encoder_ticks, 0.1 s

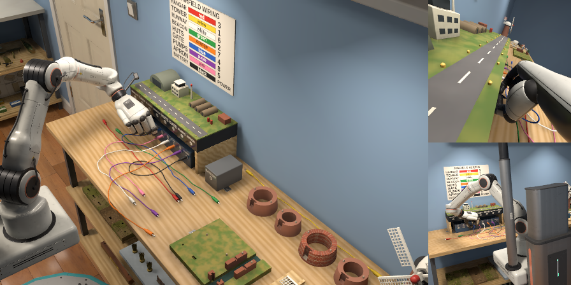R joints -35 36 87 -77 100 120, 641 201 36, 29 -22 -93, -6 -97 21, 0, tips 24 52 154, 26 77 157, 10 64 90, -15 61 80, -31 60 72. Torso joints 408. Base. Camera -134 -1266 1181, 48 65 -59, 80 -60 0
1646,2456,3037,1171,3184,3409,0,24,52,154,26,77,157,10,64,90,-15,61,80,-31,60,72,408,0,0,2048

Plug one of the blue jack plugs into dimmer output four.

1651,2465,3022,1168,3185,3402,0,27,71,145,30,59,146,10,64,89,-15,61,80,-31,60,72,408,0,0,2048
